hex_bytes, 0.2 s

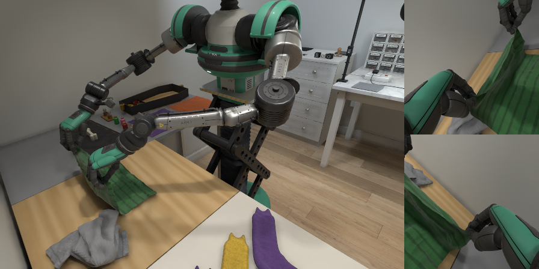R -472 438 700, -13 98 -18, -55 -22 -81, 0, tips 14 53 119, 21 57 126, 4 55 125, -12 50 122, -27 52 109. L -301 438 521, -21 98 -4, 96 22 16, 0, tips 15 -48 121, 18 -60 126, 4 -57 125, -12 -52 122, -28 -53 109. Base. Camera 1330, -2 50 87, 100 5 0

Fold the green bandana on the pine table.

83674781783981081AFFF8008008008008008008008008008008008008008008008668A08227DA80D7F8FFD800800800800800800800800800800800800800800800800800800
